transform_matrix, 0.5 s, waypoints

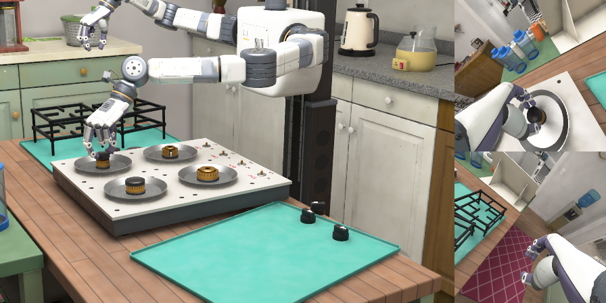R 531 -399 268, 0 -1 -100, 100 1 0, 31, tips 15 24 124, 24 69 126, 6 69 125, -10 40 66, -21 39 60. L 768 265 104, 0 -1 -100, -97 -26 0, 35, tips 14 -19 125, 24 -68 126, 6 -70 125, -10 -43 56, -22 -42 51. Base. Camera 1359 1857 628, -50 -82 -30, -86 52 1
right matrix: -0.006 1.000 -0.002 0.531 1.000 0.006 -0.007 -0.399 -0.007 -0.002 -1.000 0.268; gripper: 0.031; thumb: 0.015 0.024 0.124; index: 0.024 0.069 0.126; middle: 0.006 0.069 0.125; ring: -0.010 0.040 0.066; little: -0.021 0.039 0.060
left matrix: 0.260 -0.966 -0.002 0.768 -0.965 -0.260 -0.013 0.265 0.012 0.005 -1.000 0.104; gripper: 0.035; thumb: 0.014 -0.019 0.125; index: 0.024 -0.068 0.126; middle: 0.006 -0.070 0.125; ring: -0.010 -0.043 0.056; little: -0.022 -0.042 0.051
base: 0.000 0.000 0.000

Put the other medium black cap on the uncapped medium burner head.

right thumb: 0.015 0.023 0.125; index: 0.024 0.070 0.126; ring: -0.010 0.040 0.065
left matrix: 0.042 -0.999 -0.004 0.740 -0.999 -0.042 -0.012 0.206 0.012 0.004 -1.000 0.127; gripper: 0.069; thumb: 0.015 -0.005 0.125; index: 0.024 -0.088 0.126; middle: 0.006 -0.089 0.124; ring: -0.010 -0.040 0.062; little: -0.022 -0.039 0.055
